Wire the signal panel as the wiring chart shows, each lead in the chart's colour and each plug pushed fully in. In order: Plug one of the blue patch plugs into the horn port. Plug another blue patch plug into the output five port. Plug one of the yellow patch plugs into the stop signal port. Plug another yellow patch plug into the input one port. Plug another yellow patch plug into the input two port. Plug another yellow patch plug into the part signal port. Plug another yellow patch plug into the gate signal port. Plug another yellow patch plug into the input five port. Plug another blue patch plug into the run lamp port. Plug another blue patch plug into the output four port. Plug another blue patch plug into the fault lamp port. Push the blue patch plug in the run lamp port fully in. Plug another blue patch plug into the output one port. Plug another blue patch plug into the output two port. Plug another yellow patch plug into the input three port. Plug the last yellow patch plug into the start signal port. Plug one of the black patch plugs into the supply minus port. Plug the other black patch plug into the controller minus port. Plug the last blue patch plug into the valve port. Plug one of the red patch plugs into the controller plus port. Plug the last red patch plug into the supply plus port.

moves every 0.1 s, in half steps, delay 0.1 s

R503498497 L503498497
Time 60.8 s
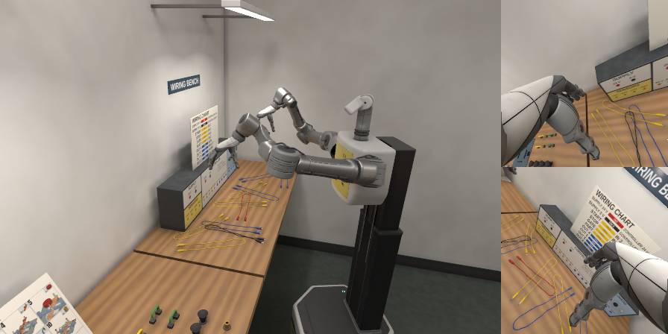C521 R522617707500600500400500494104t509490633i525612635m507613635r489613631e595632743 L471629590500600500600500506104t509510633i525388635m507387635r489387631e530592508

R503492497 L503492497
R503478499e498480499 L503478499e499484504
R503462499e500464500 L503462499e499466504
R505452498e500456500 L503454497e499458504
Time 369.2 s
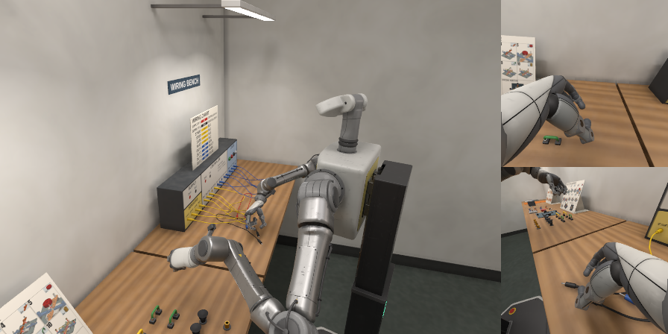C521 R513716589528580446411500454012t516531623i518571624m506547580r489544571e601650652 L443682483496580560600500507012t517469622i518429623m507454580r489457571e529662390

R502514501
R502504501
hold
hold
hold
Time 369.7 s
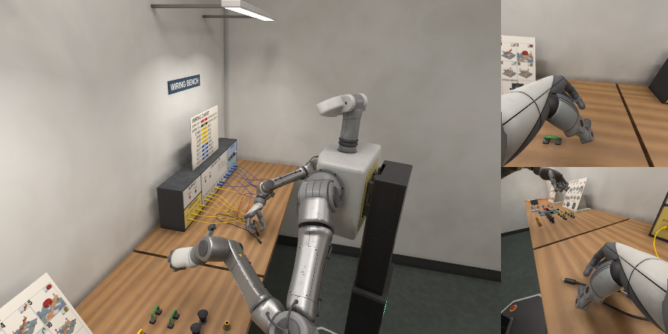C521 R513718590528580446411500454012t516531623i518571624m506547580r489544571e601651651 L443682483496580560600500507012t517469622i518429623m507454580r489457571e529662390

R506502485
R509506469
R511512459502498501500
R510518457
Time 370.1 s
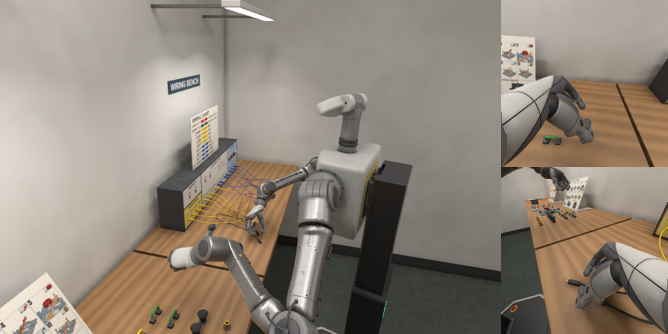C521 R515721583528580447412500453012t516531623i518571624m506547580r489544571e601653650 L443682483496580560600500507012t517469622i518429623m507454580r489457571e529662390

R509522471
R505522487
R504522495
R503518499
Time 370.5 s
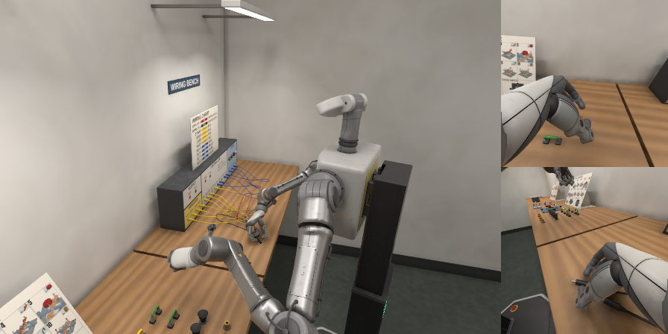C521 R515726580528580447412500453012t516531623i518571624m506547580r489544571e600656648 L443682483496580560600500507012t517469622i518429623m507454580r489457571e529662390

R502510501
R502504501
R502504501
Rt501504500i500496500
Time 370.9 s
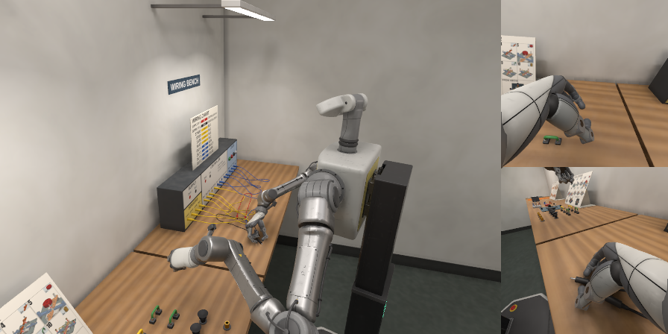C521 R515727580528580447412500453011t516531622i518571624m506547580r489544571e600657647 L443682483496580560600500507012t517469622i518429623m507454580r489457571e529662390

Rt501505500i500495500
Ri500495500
Rt500504500i500495500
Rt500504500i500495500
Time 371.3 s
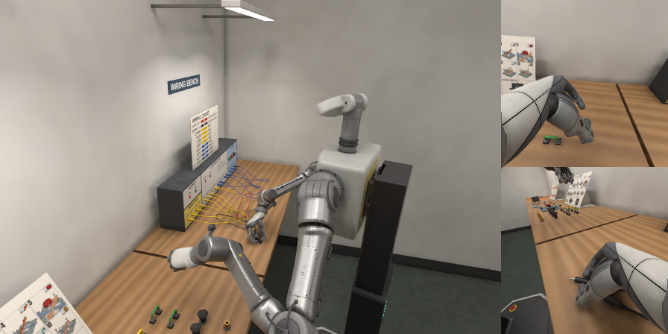C521 R515727580528580447412500453003t517537622i519565624m506547580r489544571e600657647 L443682483496580560600500507012t517469622i518429623m507454580r489457571e529662390

Rt501504500i501495500
Rt501504500i501495500
Rt500502499i500498499
Rt500506498i500494497m500500498r500500498
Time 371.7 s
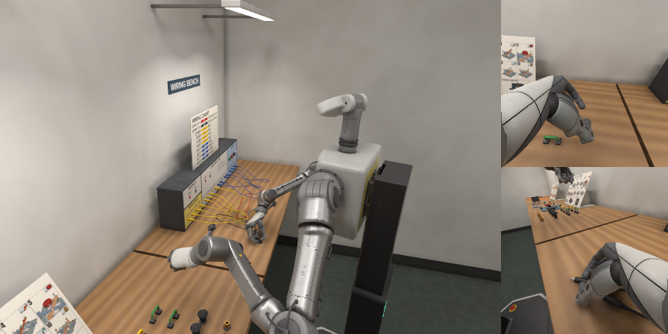C521 R515727580528580447412500453000t518538622i519563624m506547580r489544571e600657647 L443682483496580560600500507012t517469622i518429623m507454580r489457571e529662390

Rt501510496i501490494m501500496r500500497
Rt501511496i502490495r500500497
Rt501511496i502490495m500500497r500500497
Rt501510497m500500497r500500497
Rt501510497m500500497r500500497
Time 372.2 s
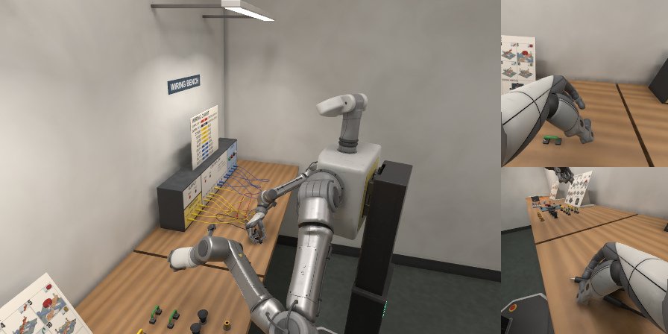C521 R515727580528580447412500453000t518540621i519562623m507547575r489544567e600657647 L443682483496580560600500507012t517469622i518429623m507454580r489457571e529662390

Rt501510497m500500497r500501497
Rt501510497m500500497r500501497
hold
Rt501510497m500500497r500501497
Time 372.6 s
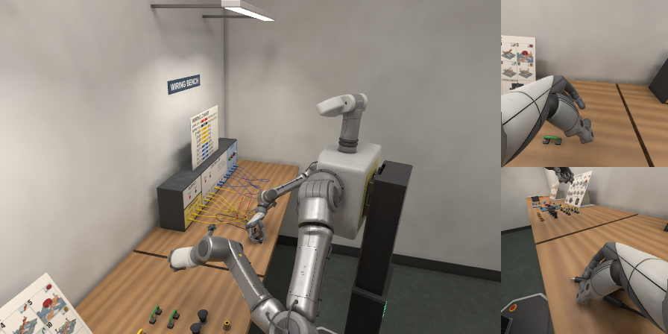C521 R515727580528580447412500453000t518540622i519562623m507547571r489545562e600657647 L443682483496580560600500507012t517469622i518429623m507454580r489457571e529662390

hold
hold
R503486499t501510497m500502499r500501499
R503470499t501510497
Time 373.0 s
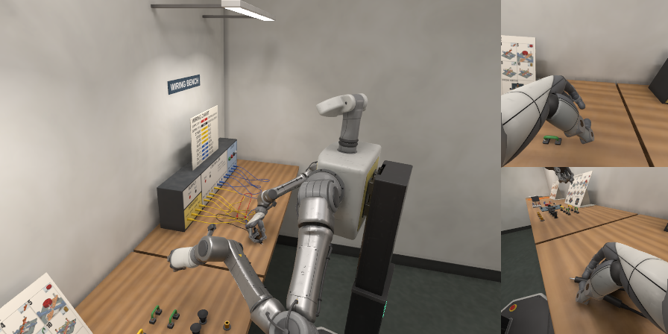C521 R515726580528580447412500453000t518540622i519562623m507547569r489546560e600657647 L443682483496580560600500507012t517469622i518429623m507454580r489457571e529662390

R503448499499502502500t500507498i501493498m500501499
R503428499500508500500t500504499i500496499
R503402499500520500500r500500501
R497382501498532499500t500505498i501494497
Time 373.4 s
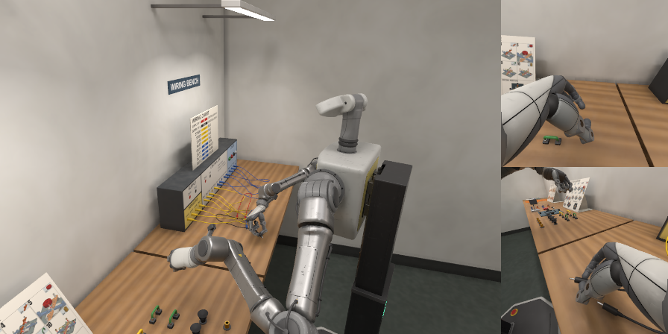C521 R515710580524581446408500460000t518539622i519563624m507548568r489547560e605650652 L443682483496580560600500507012t517469622i518429623m507454580r489457571e529662390

R493376502498536499500t500506497i501493496
R487376501496536500500t501508497i502492496
R477378504485536499500t501509497i502491496r500500499
R471380508475536497500t501510496i502491495
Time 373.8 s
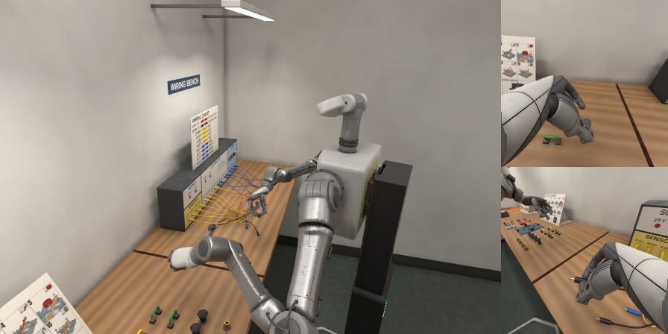C521 R510680580506576436400500490000t518540622i520562623m507548568r489547560e611643655 L443682483496580560600500507012t517469622i518429623m507454580r489457571e529662390

R465384513468536499500t501510496i502490495
R461388513463536501500t501511496i501489495
R462388511460534504500t501511496
R462386511461534507500
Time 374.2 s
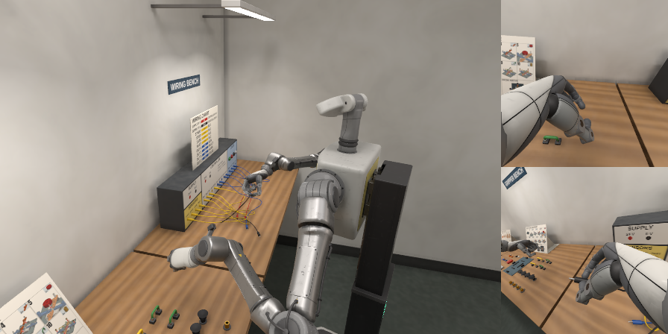C521 R502657582489559420401500514000t518540622i519562623m507548568r489547560e613643656 L443682483496580560600500507012t517469622i518429623m507454580r489457571e529662390

R466386511463528508500
R469384510465518508500
R474380507471510508500
R481378506478504507500
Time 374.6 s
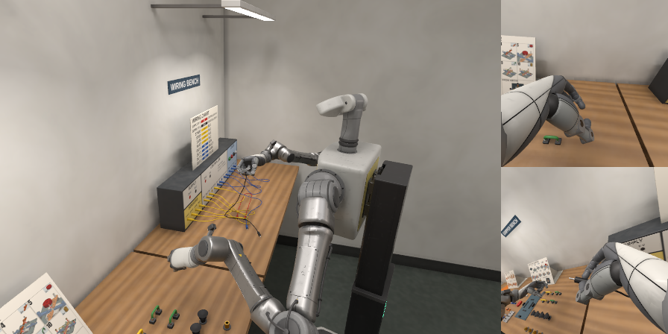C521 R494631584474538411404500528000t518540622i519562623m507548568r489547560e609644655 L443682483496580560600500507012t517469622i518429623m507454580r489457571e529662390

R488376504481500506500
R495376502483500506500
R500376500483500506500t501511496
R503376499485500505500
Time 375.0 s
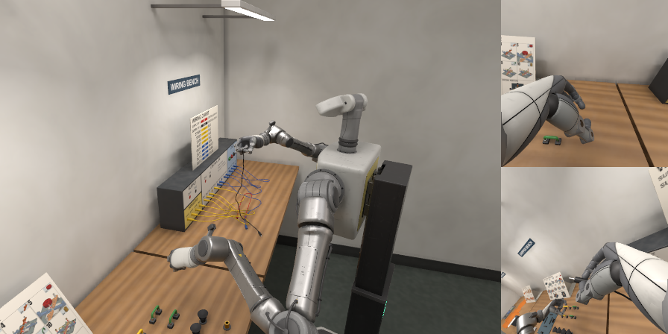C521 R492603584473524407404500528000t518540622i519562623m507548568r489547560e601634658 L443682483496580560600500507012t517469622i518429623m507454580r489457571e529662390

R502374501488500504500t501511496
R502374501490500503500t501511496
R504374500492500504500t501511496
R505374498492500504500t501511496
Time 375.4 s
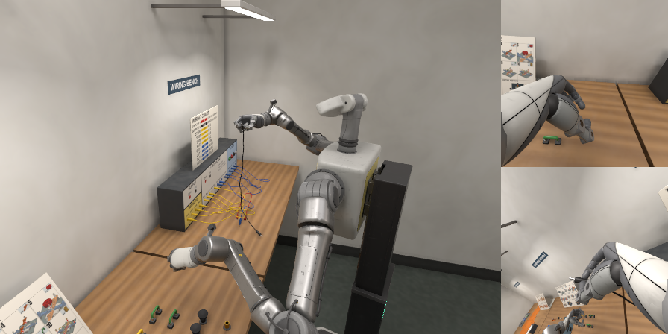C521 R492572584473516405404500528000t518540622i519562623m507548568r489547560e593620661 L443682483496580560600500507012t517469622i518429623m507454580r489457571e529662390

R504374500492502504500t501511496
R504374500492504504500t501511496
R505374498492520504500t501511496
R507378498492536504500t501511496
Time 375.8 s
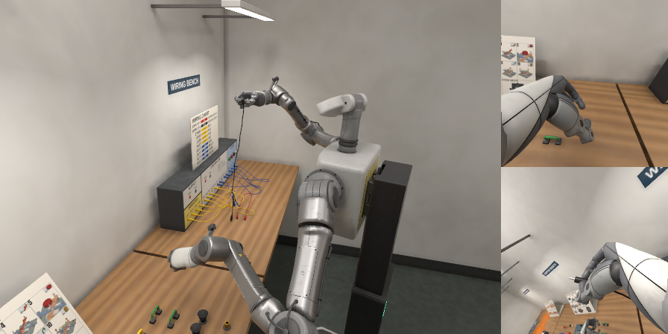C521 R492544585463510408407500538000t518540622i519562623m507548568r489547560e586604662 L443682483496580560600500507012t517469622i518429623m507454580r489457571e529662390

R508390496494534504500t501511496
R508406496494524504500t501511496
R505428498494514504500t501511496
R502450501t501511496
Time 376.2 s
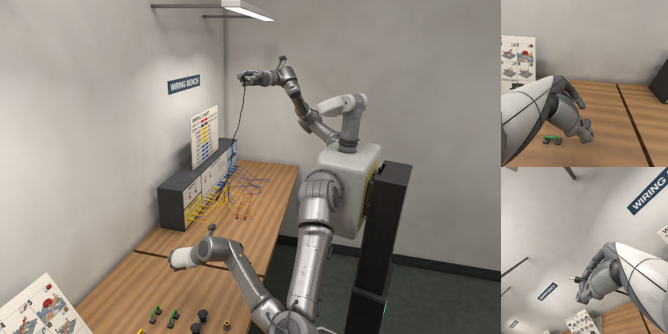C521 R492527584449506414414500551000t518540622i519562623m507548568r489547560e581589660 L443682483496580560600500507012t517469622i518429623m507454580r489457571e529662390

R502474501t501511496
R504490501t500507498i501493497
Rt500504499i501496498
Rt500504499r500500501
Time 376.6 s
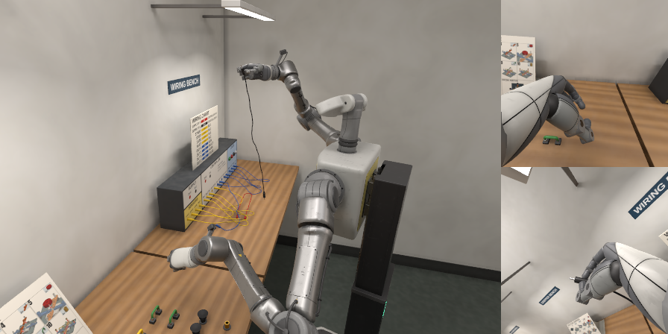C521 R492523584449505414414500551000t518540622i519562624m507548568r489547560e580587659 L443682483496580560600500507012t517469622i518429623m507454580r489457571e529662390

Ri501495498m500500501
Rt500505498
hold
hold
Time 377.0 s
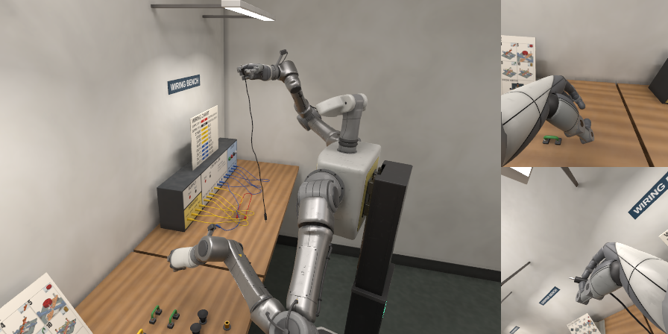C521 R492523584449505414414500551000t518540622i519562624m507548568r489547561e580587659 L443682483496580560600500507012t517469622i518429623m507454580r489457571e529662390

hold
R506500500
hold
hold
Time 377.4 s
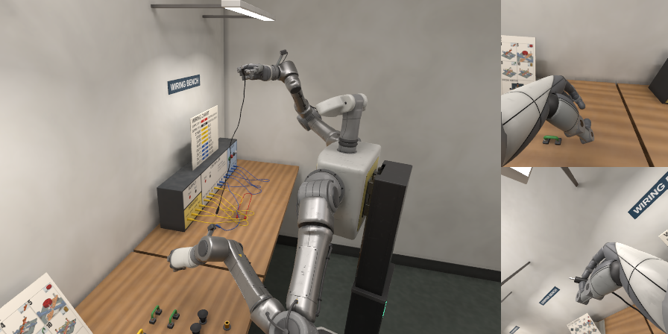C521 R492523584449505414414500551000t518540622i519562624m507548568r489547561e580587659 L443682483496580560600500507012t517469622i518429623m507454580r489457571e529662390

hold
hold
hold
hold
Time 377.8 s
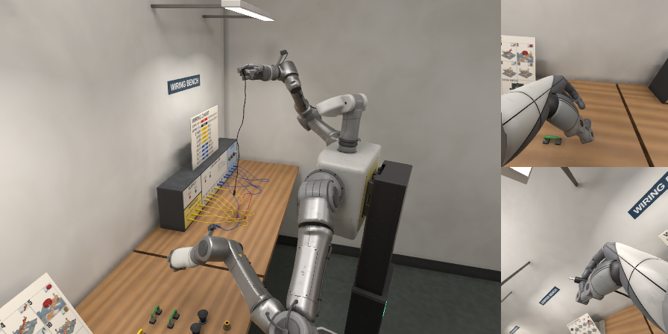C521 R492523584449505414414500551000t518540622i519563624m507548568r489547561e580587659 L443682483496580560600500507012t517469622i518429623m507454580r489457571e529662390

hold
hold
hold
hold
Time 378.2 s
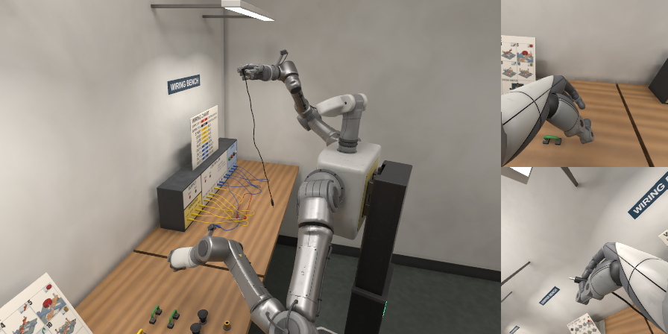C521 R492523584449505414414500551000t518540622i519562624m507548568r489547561e580587659 L443682483496580560600500507012t517469622i518429623m507454580r489457571e529662390

hold
hold
hold
hold
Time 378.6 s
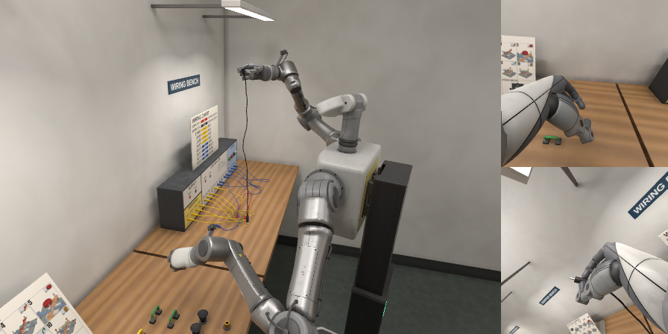C521 R492523584449505414414500551000t518540622i519562624m507548568r489547561e580587659 L443682483496580560600500507012t517469622i518429623m507454580r489457571e529662390

hold
hold
hold
hold
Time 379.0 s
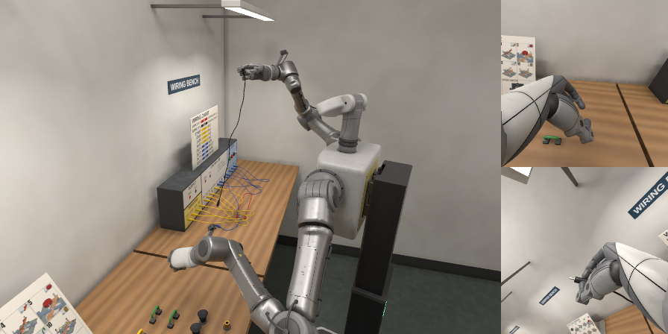C521 R492523584449505414414500551000t518540622i519563624m507548568r489547561e580587659 L443682483496580560600500507012t517469622i518429623m507454580r489457571e529662390

hold
hold
hold
Rt500504499i501494497
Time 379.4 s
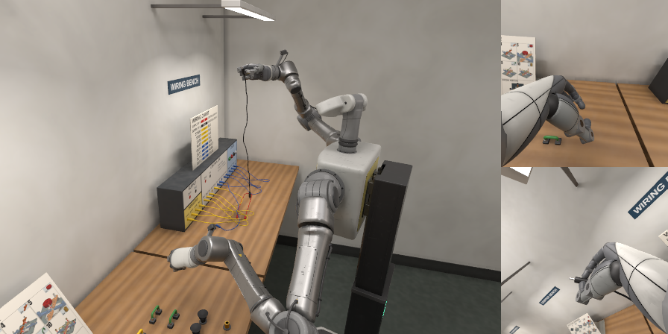C521 R492523584449505414414500551000t518540622i519563624m507548568r489547561e580587659 L443682483496580560600500507012t517469622i518429623m507454580r489457571e529662390

hold
hold
hold
hold
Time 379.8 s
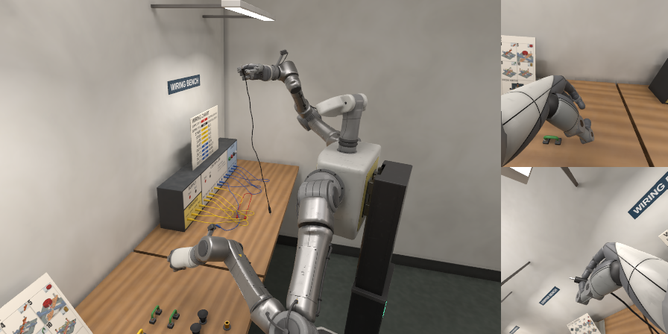C521 R492523584449505414414500551000t518539622i519562624m507548568r489547561e580587659 L443682483496580560600500507012t517469622i518429623m507454580r489457571e529662390

hold
hold
hold
hold
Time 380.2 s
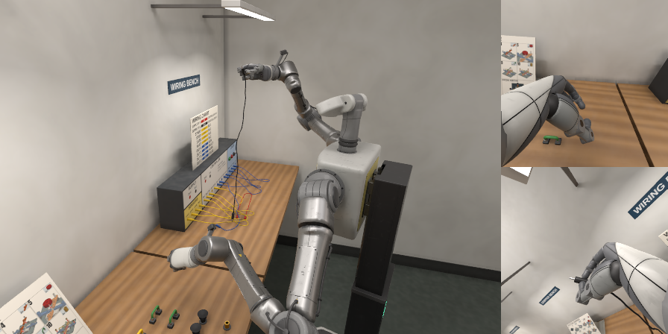C521 R492523584449505414414500551000t518539622i519562624m507548568r489547561e580587659 L443682483496580560600500507012t517469622i518429623m507454580r489457571e529662390

hold
hold
hold
hold
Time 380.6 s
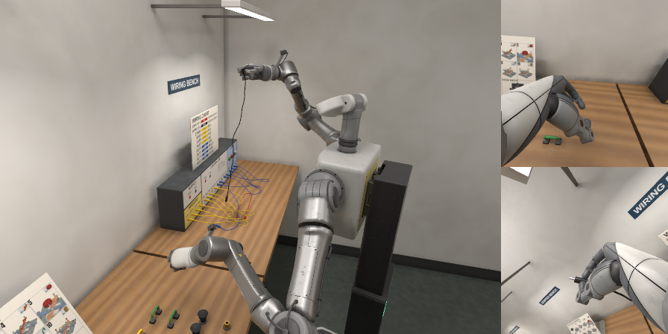C521 R492523584449505414414500551000t518539622i519562624m507548568r489547561e580587659 L443682483496580560600500507012t517469622i518429623m507454580r489457571e529662390

hold
hold
hold
hold
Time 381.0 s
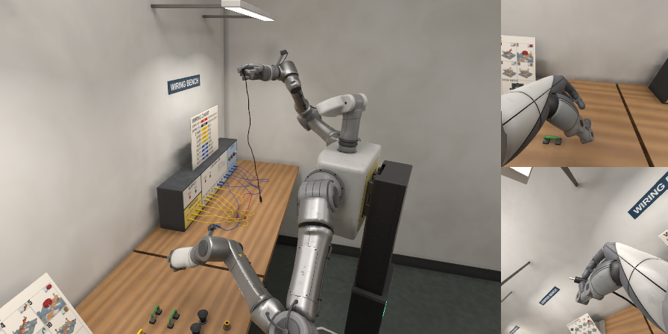C521 R492523584449505414414500551000t518539622i519562624m507548568r489547561e580587659 L443682483496580560600500507012t517469622i518429623m507454580r489457571e529662390

hold
hold
hold
hold
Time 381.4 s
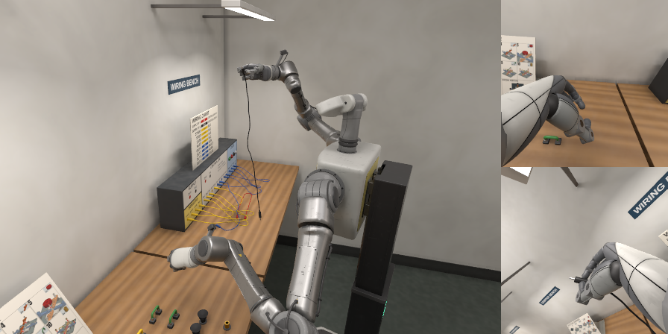C521 R492523584449505414414500551000t518539622i519562624m507548568r489547561e580587659 L443682483496580560600500507012t517469622i518429623m507454580r489457571e529662390

hold
hold
hold
hold
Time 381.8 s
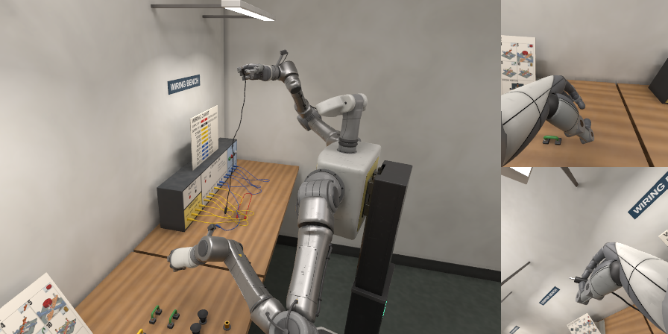C521 R492523584449505414414500551000t518539622i519562624m507548568r489547561e580587659 L443682483496580560600500507012t517469622i518429623m507454580r489457571e529662390

hold
hold
hold
hold
